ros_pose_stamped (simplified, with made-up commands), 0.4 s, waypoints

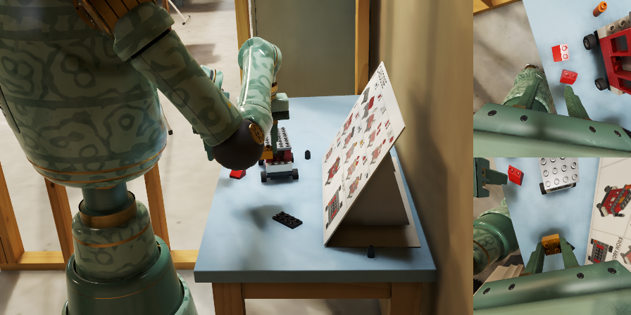R 357 -83 883, -1 0 -100, 94 -34 -1, 31. L 315 104 795, 11 7 -99, 55 -84 0, 50. Base. Camera -141 -1209 1440, 32 85 -42, 92 -39 -8
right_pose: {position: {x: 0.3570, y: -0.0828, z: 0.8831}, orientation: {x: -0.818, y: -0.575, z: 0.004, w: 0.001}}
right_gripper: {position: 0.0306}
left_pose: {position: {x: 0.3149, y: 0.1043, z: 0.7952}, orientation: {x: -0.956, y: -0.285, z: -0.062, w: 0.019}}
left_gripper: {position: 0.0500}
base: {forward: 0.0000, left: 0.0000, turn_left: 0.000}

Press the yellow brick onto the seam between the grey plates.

right_pose: {position: {x: 0.4207, y: 0.0099, z: 0.8823}, orientation: {x: -0.821, y: -0.571, z: 0.001, w: 0.001}}
right_gripper: {position: 0.0000}
left_pose: {position: {x: 0.3148, y: 0.1043, z: 0.7891}, orientation: {x: -0.956, y: -0.287, z: -0.061, w: 0.018}}
base: {forward: -0.0001, left: 0.0000, turn_left: 0.000}
